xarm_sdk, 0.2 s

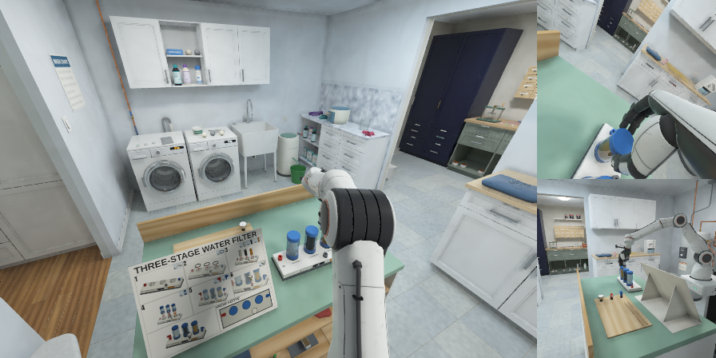R 687 -285 1017, 0 2 -100, 18 -98 -2, 49, tips 20 21 177, 33 92 176, 8 91 176, -15 61 80, -31 59 72. Base. Camera 29 140 1644, 86 -18 -48, -20 -98 0
arm.set_servo_cartesian([686.7, -284.6, 1016.6, -178.9, -0.3, 10.1])
arm.set_gripper_position(304)
arm.move_thumb(20.1, 21.2, 176.7)
arm.move_index(33.1, 91.7, 176.1)
arm.move_middle(7.8, 90.8, 175.9)
arm.move_ring(-14.7, 60.9, 79.6)
arm.move_little(-31.2, 59.4, 72.4)
base.move(0.0, 0.0, 0.0)

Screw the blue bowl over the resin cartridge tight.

arm.set_servo_cartesian([691.1, -300.7, 1016.5, -179.7, -0.5, 10.1])
arm.set_gripper_position(212)
arm.move_thumb(23.4, 60.2, 168.7)
arm.move_index(32.4, 84.9, 174.2)
arm.move_middle(7.8, 83.5, 172.6)
arm.move_ring(-15.0, 61.4, 79.2)
arm.move_little(-30.5, 59.3, 72.4)
